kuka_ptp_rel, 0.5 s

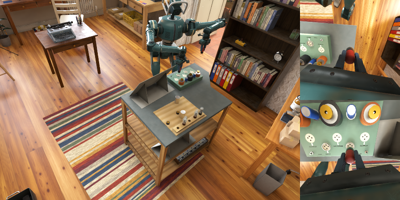R joints 85 15 -84 83 -95 93 -149, 489 -23 138, 0 1 -100, 59 -81 -1, 25. L joints 135 71 -120 132 -71 91 72, 317 276 228, -1 1 -100, -26 97 1, 25. Torso joints 356. Base. Camera 1977 -728 1282, -68 19 -70, 22 97 5

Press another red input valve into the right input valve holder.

R: PTP_REL {A1 -1.20, A2 -0.21, A3 -0.76, A4 -0.62, A5 -0.74, A6 -0.86, A7 0.09}
R: GRIP(16.8)
L: GRIP(17.3)
